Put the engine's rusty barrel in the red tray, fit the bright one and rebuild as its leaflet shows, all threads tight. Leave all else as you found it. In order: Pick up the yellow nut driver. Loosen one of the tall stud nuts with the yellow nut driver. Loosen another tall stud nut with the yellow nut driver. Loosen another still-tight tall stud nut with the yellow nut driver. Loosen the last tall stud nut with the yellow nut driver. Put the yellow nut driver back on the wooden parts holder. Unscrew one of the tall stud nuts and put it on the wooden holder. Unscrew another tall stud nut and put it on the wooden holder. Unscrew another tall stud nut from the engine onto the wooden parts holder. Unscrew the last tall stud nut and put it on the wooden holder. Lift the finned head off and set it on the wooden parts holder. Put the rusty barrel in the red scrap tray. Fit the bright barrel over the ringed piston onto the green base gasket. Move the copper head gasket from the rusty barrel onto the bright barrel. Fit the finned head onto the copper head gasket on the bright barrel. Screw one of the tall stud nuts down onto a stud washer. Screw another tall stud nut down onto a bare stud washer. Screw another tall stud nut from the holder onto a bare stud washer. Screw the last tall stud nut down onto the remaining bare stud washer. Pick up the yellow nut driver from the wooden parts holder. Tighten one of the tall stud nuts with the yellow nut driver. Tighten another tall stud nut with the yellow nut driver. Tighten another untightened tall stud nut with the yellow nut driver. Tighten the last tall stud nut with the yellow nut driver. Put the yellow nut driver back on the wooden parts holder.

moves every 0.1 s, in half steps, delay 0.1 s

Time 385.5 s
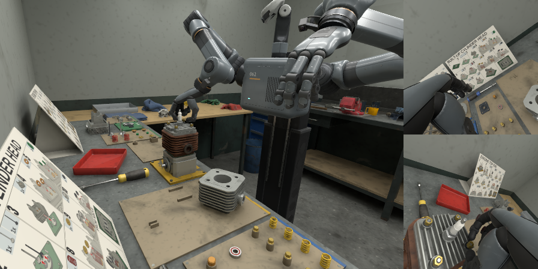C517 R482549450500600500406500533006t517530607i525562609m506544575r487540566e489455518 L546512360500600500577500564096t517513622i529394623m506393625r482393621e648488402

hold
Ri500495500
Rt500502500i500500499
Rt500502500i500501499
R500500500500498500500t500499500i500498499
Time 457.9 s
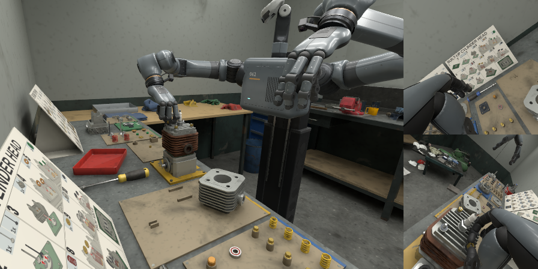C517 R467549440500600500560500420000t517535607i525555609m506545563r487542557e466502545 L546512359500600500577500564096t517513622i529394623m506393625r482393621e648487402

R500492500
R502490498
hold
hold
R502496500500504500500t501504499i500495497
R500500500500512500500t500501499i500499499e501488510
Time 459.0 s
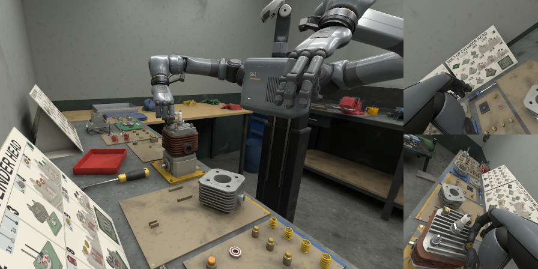C517 R467548441500600501508501400002t516533608i525558610m506545563r487542557e467496554 L546512359500600500577500564096t517513622i529394623m506393625r482393621e648487402

R500502502498562502500t501497500m500499507r500499505e499534506
Rt501499500i500503499m500498507r500499505
R498502500500506500500m500500506r500499506
Ri500499500m500500505r500499505
hold
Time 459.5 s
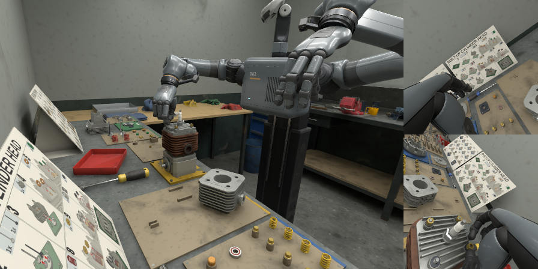C517 R467549441500600500472500404006t517530608i525563609m506543572r487540564e467500555 L546512359500600500577500564096t517513622i529394623m506393625r482393621e649487402

Rt500501500i500499500r500500502
Rt500504500i500495500
hold
R500500502t500503500i500495500
Rt500503500i500495500
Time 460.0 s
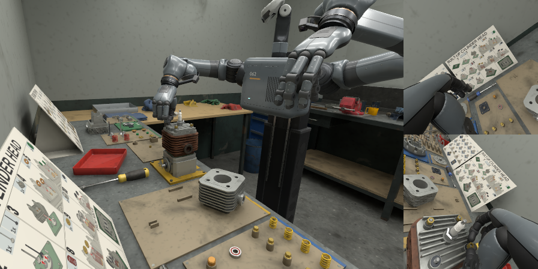C517 R467549441500600500472500404001t517534608i525558609m506543574r487540566e467500555 L546512359500600500577500564096t517513622i529394623m506393625r482393621e649487402

R500500500500498500500t500498500i500495500
Rt500500499i500498499
Rt501503498i500497497m500500498r500500498
Rt501507497i500495496m500500497r500500497
R500500502500498500500t501506497m500500497
R500498502500494500500t501507498i500493497m500500497r500500497
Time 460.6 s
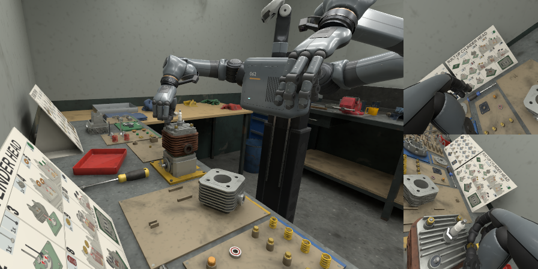C517 R467549441500600500473500404000t517534607i525556609m506543573r487540565e467500555 L546512359500600500577500564096t517513622i529394623m506393625r482393621e649487402

R502498500500468500500t501506498m500500497r500500497
R502500498500434500500m500500497
R500500498500414500500m500500497r500500497
R502498496500408500500
R502498496500406498500t501506497m500500497r500501497e495538444
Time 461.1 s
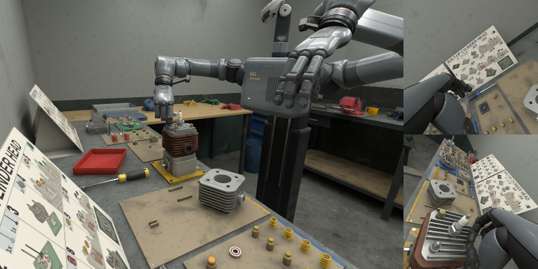C517 R467549440499600500523500403000t517535607i525555609m506543568r487540560e466501551 L546512359500600500577500564096t517513622i529394623m506393625r482393621e649487402

R502496498500428498500
R502498498500466498500
R500494500t502506498m500501498r500501499
R500494500
R500494500
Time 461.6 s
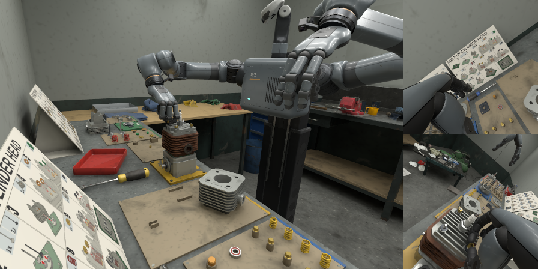C517 R467548440500600500560499420000t516535607i525555609m506544564r487542557e466506544 L546512359500600500577500564096t517513622i529394623m506393625r482393621e648488402

hold
R498498500
hold
hold
hold
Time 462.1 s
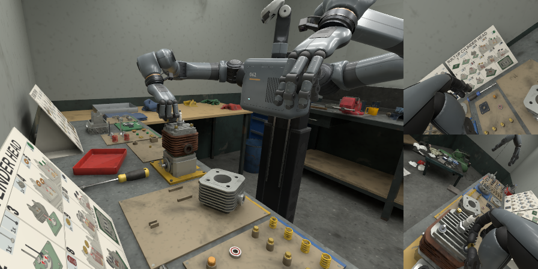C517 R467548440500600500560500420000t516535607i525555609m506544564r487542557e466505544 L546512359500600500577500564096t517513622i529394623m506393625r482393621e648488402

hold
R500498500
hold
R500496500
R500494500
R500494500
R500494500
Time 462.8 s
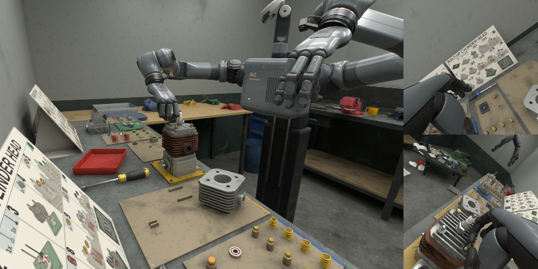C517 R467547440500600500560500420000t516535607i525555609m506544564r487542557e466505544 L546512359500600500577500564096t517513622i529394623m506393625r482393621e648488402

R500494500
R500492500
R500492502
hold
hold
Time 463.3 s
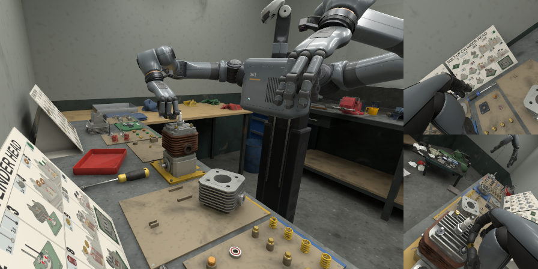C517 R467545440500600500560500420000t516535607i525555609m506544564r487542557e466504544 L546512359500600500577500564096t517513622i529394623m506393625r482393621e648488402

Rt503506498i499493496r500501499
hold
R500498500
R500484502
R495470508500506500500
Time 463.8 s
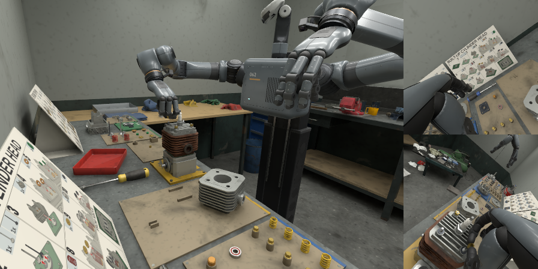C517 R467544440500600500560500420000t517535607i525555609m506544564r486543556e466504544 L546512359500600500577500564096t517513622i529394623m506393625r482393621e648488402

R475476532500528502500
R451490560500548502500
R438498579500562500500
R433502586500568498500
R431504586500570498500
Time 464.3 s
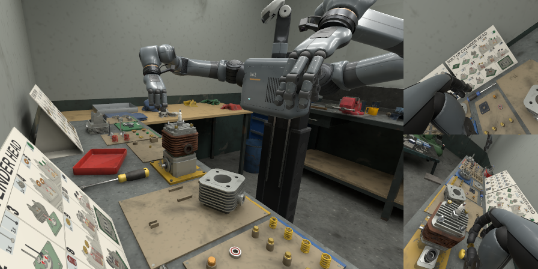C517 R454541456500600500519500402000t517535607i525555609m506544564r486543556e469499565 L546512360500600500577500564096t517513622i529394623m506393625r482393621e648488402

R431506584500570500500
R433506584500570500500e541462577
R433506586500570500500
R431512586500568502500
R435526582502566500500
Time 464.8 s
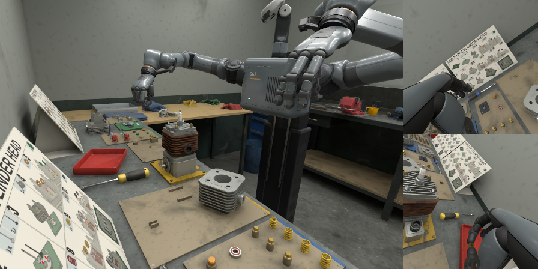C517 R435542480500600500455500411000t517535607i525555609m506544564r486543556e480490585 L546512359500600500577500564096t517513622i529394623m506393625r482393621e648487402

R445550567502556500500
R458576550500542500500
R474598528500526500500
R489608511
R498612502500502502500
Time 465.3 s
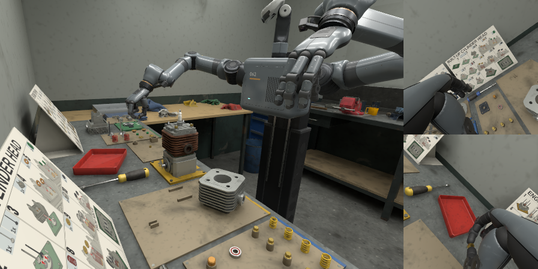C517 R426564492501600500428501430000t517535607i525555609m506544564r486543556e481495588 L546512359500600500577500564096t517513622i529394623m506393625r482393621e648487402

R502608500
R502596500
R500580498
R500560500e489530489
R500540500e495516492
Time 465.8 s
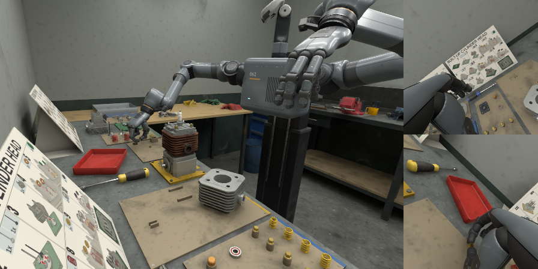C517 R426588492501600500428501430000t517535607i525555609m506544564r486543556e478506585 L546512359500600500577500564096t517513622i529394623m506393625r482393621e648487402

R500518500
R502506500
hold
hold
hold
R500504500
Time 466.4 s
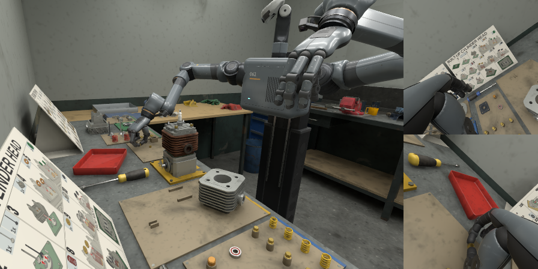C517 R426590492500600500428500430000t517535607i525555609m506544564r486543556e478507585 L546512359500600500577500564096t517513622i529394623m506393625r482393621e648487402

R500508500
R500510500
R500510500
R500512500
R500512500
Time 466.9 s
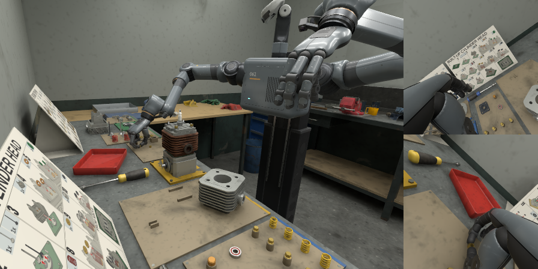C517 R426593492500600500428500430000t517535607i525555609m506544564r486543556e478509584 L546512359500600500577500564096t517513622i529394623m506393625r482393621e648487402

R500510500
R500510500
R500500500
hold
hold
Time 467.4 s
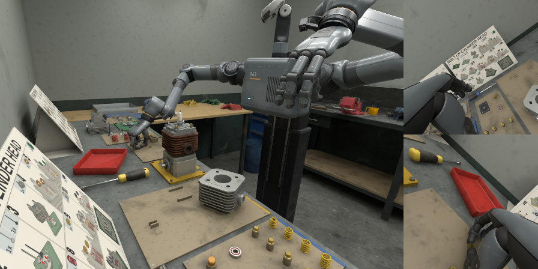C517 R426594491500600500428500430000t517535607i525555609m506544564r486543556e477510584 L546512359500600500577500564096t517513622i529394623m506393625r482393621e648487402

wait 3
Rt503506498
Rt502503499i500497498
Rt500499500i500501500
hold
Rt500498500i500501500
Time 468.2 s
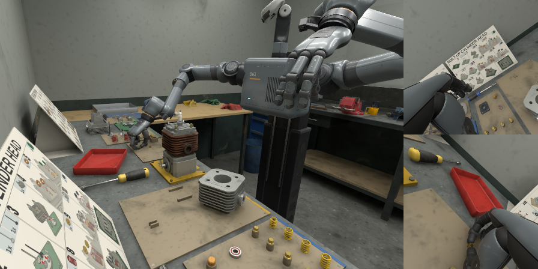C517 R426594491500600500428500430000t517534607i525556609m506544564r486543556e477510584 L546512359500600500577500564096t517513622i529394623m506393625r482393621e648487402

R500500502t500498500i500502500
Rt500496500i500504500
R500500500t500493500i501509500m500499505r500498504
Rt501495500m500500506r500497506
Rt501499500m500501507r500498508
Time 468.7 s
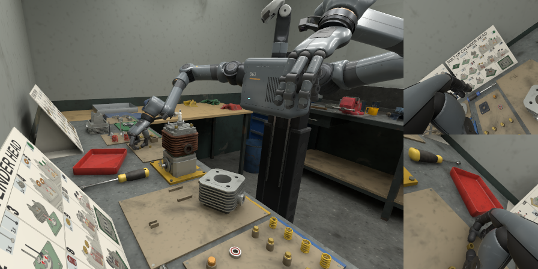C517 R426594492500600500428500430008t517528607i525562609m506544566r487542558e477510584 L546512359500600500577500564096t517513622i529394623m506393625r482393621e648487402

Rm500500506
Rm500499505r500500504
hold
hold
R500498500i500499500r500500501
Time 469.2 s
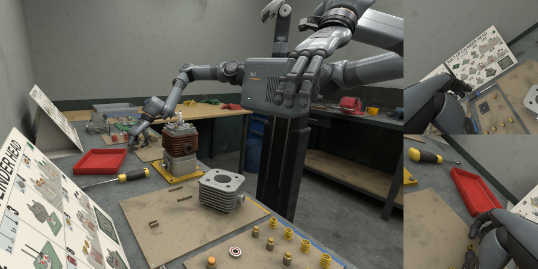C517 R426594492500600500428500430009t517528607i526565609m506543574r487540566e478510584 L546512359500600500577500564096t517513622i529394623m506393625r482393621e648487402

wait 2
R500482500
R500460500
R502434500
R502416502
R500402500
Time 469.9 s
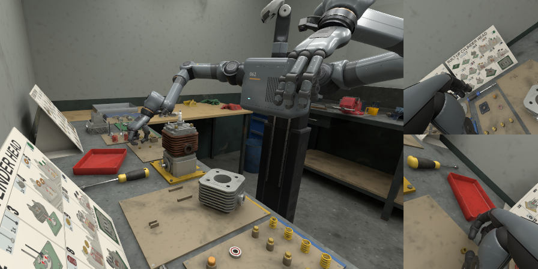C517 R426583492500600500428500430009t517528607i526565609m506543574r487540567e479502586 L546512359500600500577500564096t517513622i529394623m506393625r482393621e648487402

R500398500
R500394500
R502394500
R508396503500504498500
R517400507502510500500
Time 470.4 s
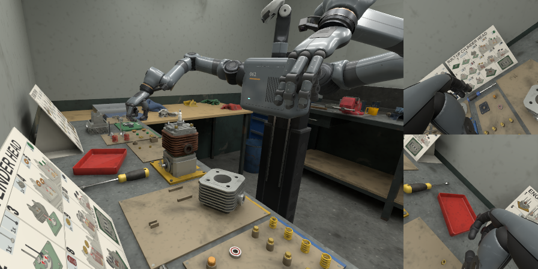C517 R426555492500600500428500431009t517528607i526564609m506543574r487540567e483490590 L546512359500600500577500564096t517513622i529394623m506393625r482393621e648487402

R531412513502516500500
R544428518500520500500
R540450517500520500500
R527468512500514500500
R513486507502508498500
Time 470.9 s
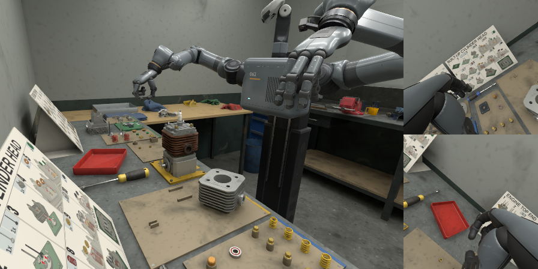C517 R435535495499600500418499443009t517528607i526564609m506543574r487540567e490482594 L546512360500600500577500564096t517513622i529394623m506393625r482393621e648487402

hold
R500502498500500500500
R500500498
hold
hold
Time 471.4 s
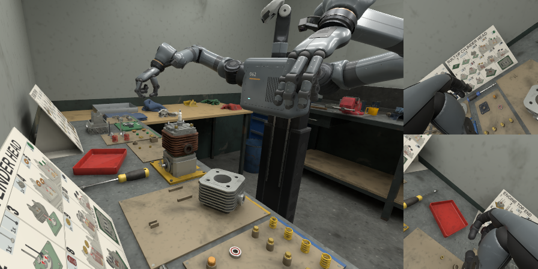C517 R436534496500600500417500444009t517528607i526564609m506543574r487540567e490482594 L546512359500600500577500564096t517513622i529394623m506393625r482393621e648487402

hold
Lm500501500
Lm500515500r501508501
Lm500547486r503537497
Li500501500m500555466r505562472
Lm500541455r504553452
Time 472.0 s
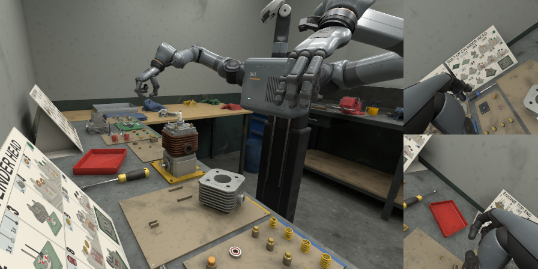C517 R436534496500600500417500444009t517528607i526564609m506543574r487540567e490482594 L546512359500600500577500564085t517513622i529394623m506428618r484419621e648487402

Lm500518465r501527455
Lm500505483
Lr500502492
Lr500500495
L493502507500504500500t500495502i499510502r500499496
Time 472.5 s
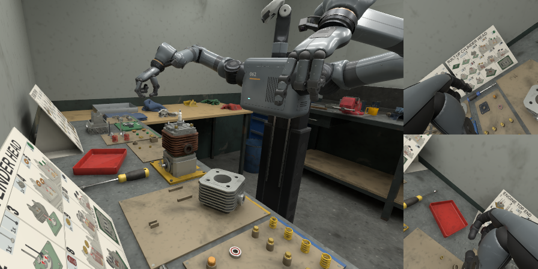C517 R436534496500600500417500444009t517528607i526564609m506543574r487540567e490482594 L546512359500600500577500564071t517513622i529395623m506456575r487461570e648487402

L479508518500514500500t500489502i499516500
L460516531500526500500i499515498
L442524549500540500500t500489500i499511492
L425530562500552500500t500490495i499511485
L414534571500558500500t500490491i499511488
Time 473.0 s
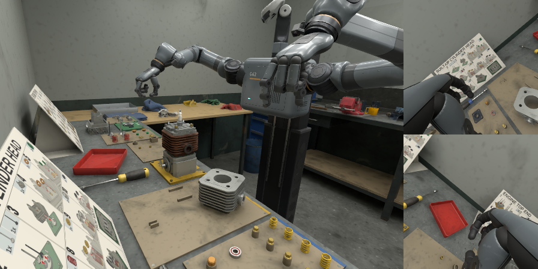C517 R436534496500600500417500444009t517528607i526564609m506543574r487540567e490482594 L538515366500600500588500548050t517501624i527414621m506456575r487460567e643496397

L408536576500560500500t500488485i499510493
L408536578502562500500t500489488i499510498
L408534576502562502500t500490492i500506499
L408534576500562502500t500490498i500504500
L410536576500562502500t500498499i500504499m500500499
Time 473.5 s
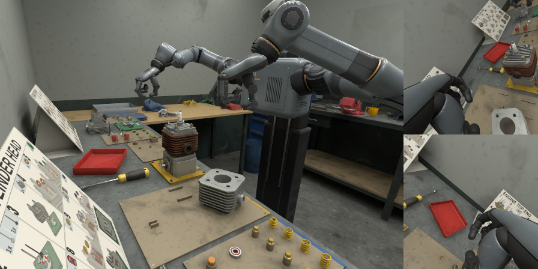C517 R436534496500600500417500444009t517528607i526564609m506543574r487540567e490482594 L511526389501600500599499487021t517481608i526431609m506456575r487460567e614513388

L410536578502560502500t501492498i499512495m500500497r500500498
L410534578500558502500t500499500i500501500m500501500r500500499
L414532577500558502500t500498501i500497502m500500501r500500501
L424528575500552500500r500500501
L438522573500542502500i500497501
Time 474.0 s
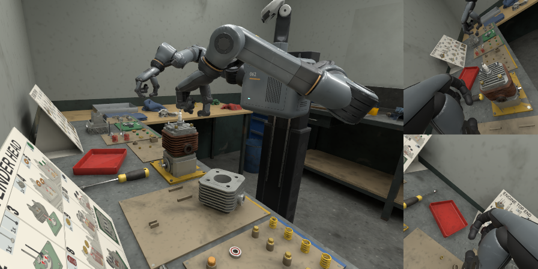C517 R436534496500600500417500444009t517528607i526564609m506543574r487540567e490482594 L489534408500600500580500440013t518476608i526435608m506457574r487460566e589518392

L452516570500534502500i500499500
L459514568500528502500e446496527
L470516555500520500500
L485522531500510500500
L495520510
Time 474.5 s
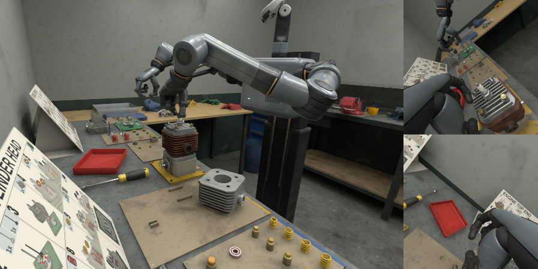C517 R436534496500600500417500444009t517528607i526564609m506543574r487540567e490482594 L475540428501600500556500417015t518475608i526433609m506456575r487460567e571518400

hold
hold
hold
hold
L506508500
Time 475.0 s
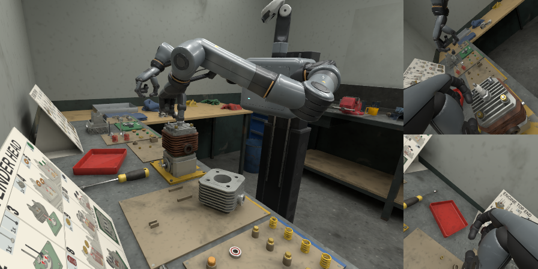C517 R436534495500600500417500444009t517528607i526564609m506543574r487540567e490482594 L475542428500600500556500417015t518475608i526433609m506456575r487460567e571519400

L514514497
L517516493
L517514493500502500500
L510508497
hold
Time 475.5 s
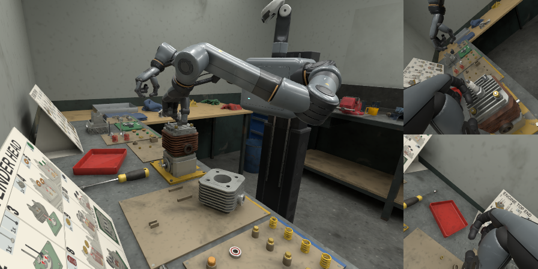C517 R436534495500600500417500444009t517528607i526564609m506543574r487540567e490482594 L479546427500600500556500417015t518475608i526433609m506456575r487460567e575522399

hold
L500502500
L498506500
L494510502
L492510503
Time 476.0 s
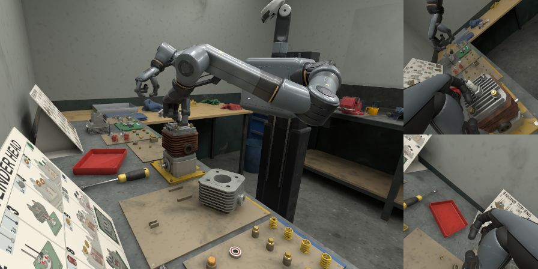C517 R436534496500600500417500444009t517528607i526564609m506543574r487540567e490482594 L478546427500600500555500417015t518475608i526433609m506456575r487460567e574522399

L492508503
L494508502
L494508502
L494508502
L494508502
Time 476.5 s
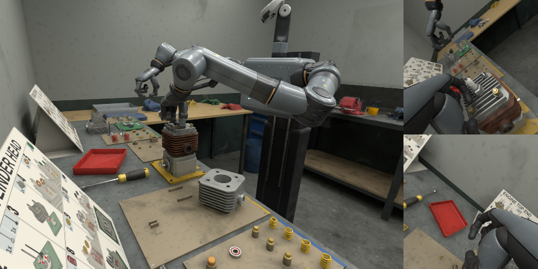C517 R436534496500600500417500444009t517528607i526564609m506543574r487540567e490482594 L476549428500600500556500417015t518475608i526433609m506456575r487460567e573523400

L494508502
L494508502
L494508504
L492510503t500499499
L492514503
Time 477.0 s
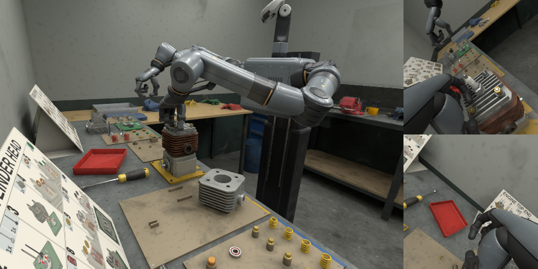C517 R436534496500600500417500444009t517528607i526564609m506543574r487540567e490482594 L475551428500600500556500417015t517476609i526433608m506456575r487460567e571523401

L500500500
L502500500
hold
hold
hold
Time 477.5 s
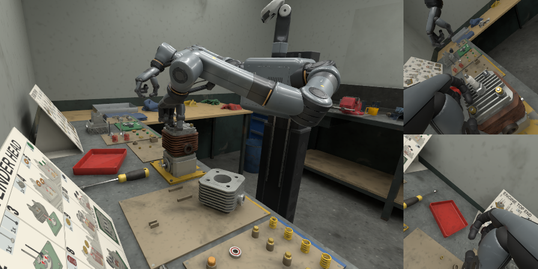C517 R436534496500600500417500444009t517528607i526564609m506543574r487540567e490482594 L474550428500600500555500417014t518475607i526433609m506456575r487460567e571523401

hold
hold
hold
hold
hold
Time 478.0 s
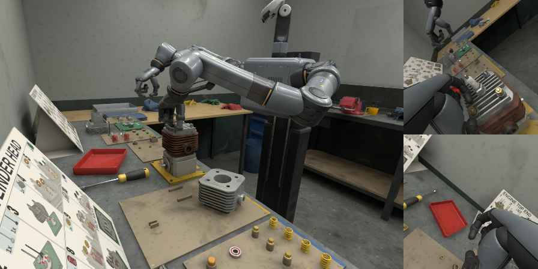C517 R436534496500600500417500444009t517528607i526564609m506543574r487540567e490482595 L474550429500600500555500417014t518475607i526433609m506456575r487460567e571523401

hold
hold
hold
hold
hold
hold
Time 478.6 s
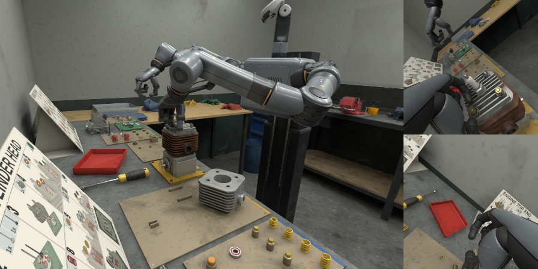C517 R436534496500600500417500444009t517528607i526564609m506543574r487540567e490482594 L474550428500600500556500417014t518475607i526433609m506456575r487460567e571523401

hold
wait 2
L506500498498504502500t500498500i500502500
L508496497498508502500t500495500i500505500
L506496498500508500500
L500496500500508500500t500497499i500503499
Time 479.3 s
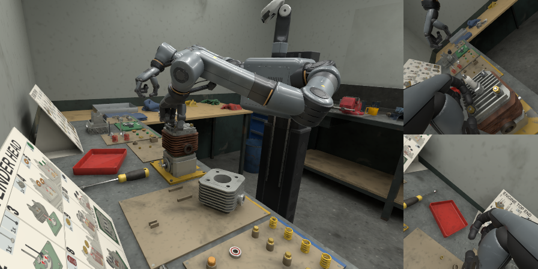C517 R436534496500600500417500444009t517528607i526564609m506543574r487540567e490482594 L476550428500600500552500415008t518471607i525437609m506456575r487460567e572523401

L500498502500506500500t501487495i499512494m500500497r500500498
Lt500500501i500500501m500501500r500501500
Lt501496499i500506498m500500499r500500499
Lt501497498i500507497m500500497r500500497
Lt499504501i500496501m500500501r500500501
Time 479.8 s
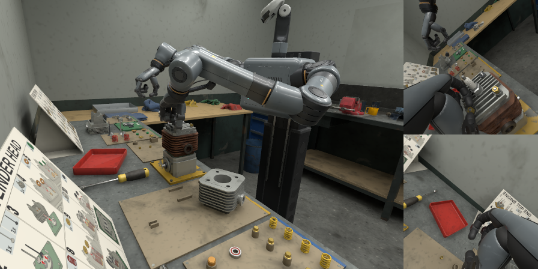C517 R436534496500600500417500444009t517528607i526564609m506543574r487540567e490482595 L475550428500600500550500413000t518464605i525442607m506456573r487460565e571523401

Li501495502m500500502r500500502
Lt499500502i500501501m500500502r500500502
Lt500493499i499507498m500500497r500499498
L498500500t501490497i499510496r500500497
Lm500500497r500500497
